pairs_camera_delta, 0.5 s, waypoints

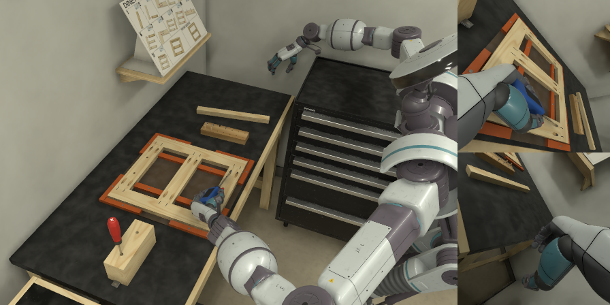R 271 -429 2103, -18 58 79, -95 11 -30, 65, tips 21 15 153, 30 100 155, 6 100 155. L -56 150 1461, 31 -43 85, 90 -15 -41, 35, tips 22 -30 153, 29 -86 155, 6 -85 153. Base. Camera 1154, 3 -75 -66

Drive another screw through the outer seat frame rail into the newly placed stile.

R: position x=+2 y=+0 z=+3 rotation rx=-0.2 ry=+0.0 rz=+0.0 thumb thumb_x=+0 thumb_y=+0 thumb_z=+0 middle middle_x=+0 middle_y=+1 middle_z=+0 | L: position x=+10 y=-7 z=+18 rotation rx=-0.5 ry=-0.1 rz=+0.7 grip=-15 thumb thumb_x=+0 thumb_y=-38 thumb_z=-13 index index_x=+1 index_y=+23 index_z=-7 middle middle_x=+1 middle_y=+15 middle_z=-5 | base forward=+0 left=+0 turn_left=+0.0
